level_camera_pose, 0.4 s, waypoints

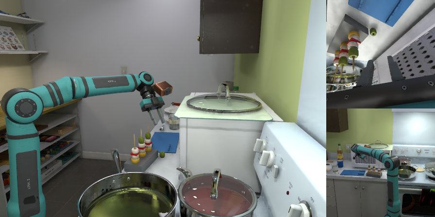R -25 323 1088, 35 81 -47, 82 -2 57, 33. Base. Camera 491, 0 23 97, 100 2 0
R494581522535581453582498557033 B500500500

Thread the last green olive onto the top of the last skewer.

R496593519508586450600496509033
